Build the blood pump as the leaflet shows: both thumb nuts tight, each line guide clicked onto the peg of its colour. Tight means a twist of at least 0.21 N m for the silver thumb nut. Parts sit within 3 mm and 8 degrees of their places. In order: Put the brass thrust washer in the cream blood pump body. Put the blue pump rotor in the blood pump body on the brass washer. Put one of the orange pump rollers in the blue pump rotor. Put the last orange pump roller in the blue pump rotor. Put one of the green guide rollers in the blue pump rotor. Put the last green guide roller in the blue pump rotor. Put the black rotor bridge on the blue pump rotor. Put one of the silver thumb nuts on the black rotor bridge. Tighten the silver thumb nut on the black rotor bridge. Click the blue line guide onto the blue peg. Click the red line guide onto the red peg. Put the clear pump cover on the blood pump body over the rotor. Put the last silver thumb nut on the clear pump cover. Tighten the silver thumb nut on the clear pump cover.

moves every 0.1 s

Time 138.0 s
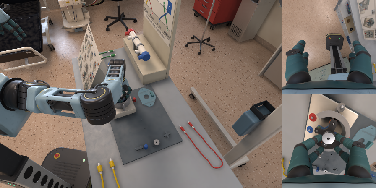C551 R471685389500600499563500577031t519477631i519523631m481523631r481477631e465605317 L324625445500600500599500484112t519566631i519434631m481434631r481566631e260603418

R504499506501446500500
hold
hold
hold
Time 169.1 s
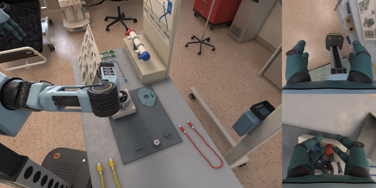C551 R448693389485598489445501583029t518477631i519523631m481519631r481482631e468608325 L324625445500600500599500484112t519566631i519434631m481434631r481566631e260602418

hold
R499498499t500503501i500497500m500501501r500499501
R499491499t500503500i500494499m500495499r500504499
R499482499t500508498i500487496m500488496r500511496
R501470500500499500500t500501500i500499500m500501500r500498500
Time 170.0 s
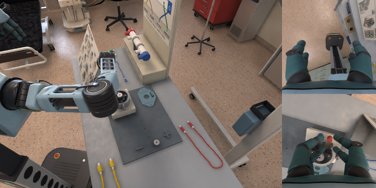C551 R453678390487599489436500577022t518481631i519519631m481519631r481481631e467604323 L324625445500600500599500484112t519566631i519434631m481434631r481566631e260602418

R563482520504462497500
R571498523505458497500
R574510523505456497500
R573520523506456497500
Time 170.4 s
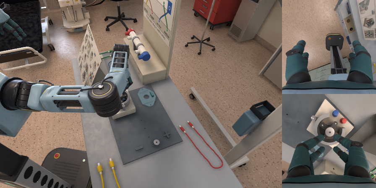C551 R474674398493599490410498544022t518481631i519519631m481519631r481480631e469611327 L324625445500600500599500484112t519566631i519434631m481434631r481566631e260602418

R571526521506457497500
R567531520506460497500
R562533518506463497500
R555532516505467498500
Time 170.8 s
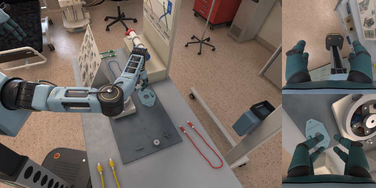C551 R496683405497600495400497500023t518481631i519519631m481519631r481480631e470624336 L324625445500600500599500484112t519566631i519434631m481434631r481566631e260602418

R548530514504471498500
R539526512503475498500
R531523510503479498500
R521520506502485498500
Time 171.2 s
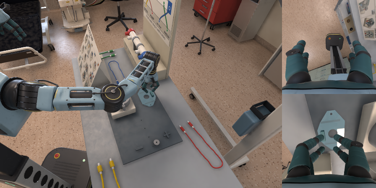C551 R511692409498600499404498471023t518481631i519519631m481519631r481480631e468634347 L324625445500600500599500484112t519566631i519434631m481434631r481566631e260602418

R513518503501491498500
R506512501
hold
hold
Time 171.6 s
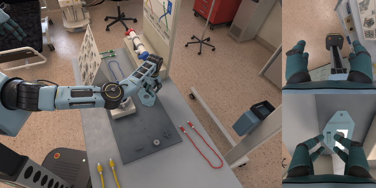C551 R514696411499600499407499464023t518481631i519519631m481519631r481480631e466637351 L324625445500600500599500484112t519566631i519434631m481434631r481566631e260602418

hold
hold
hold
R498505499t500498500i500502500m500502500r500498500
R498511498501500500500
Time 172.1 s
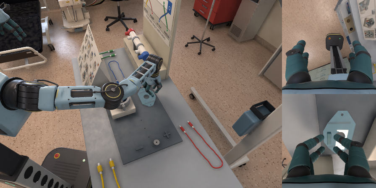C551 R514697411500600499407500464023t518480631i519519631m481520631r481480631e466637351 L324625445500600500599500484112t519566631i519434631m481434631r481566631e260602418

R498515498i500502500
R498515498
R499513499
R499510499
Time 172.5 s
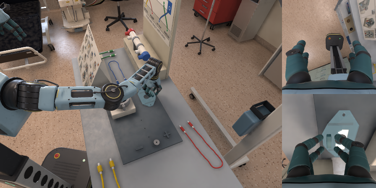C551 R514702410499600500407499463027t518479631i519521631m481521631r481479631e466638351 L324625445500600500599500484112t519566631i519434631m481434631r481566631e260602418

hold
R498502499500500499500
R498500499
hold
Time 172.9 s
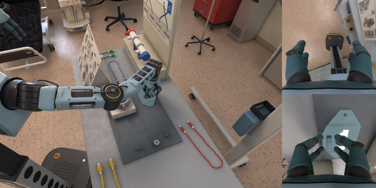C551 R514703410500600500407500463027t518479631i519521631m481521631r481479631e466639351 L324625445500600500599500484112t519566631i519434631m481434631r481566631e260602418

hold
R499500499t500505500i500495500m500495500r500505500
R499501499
Rt500505500i500495500m500495500r500505500
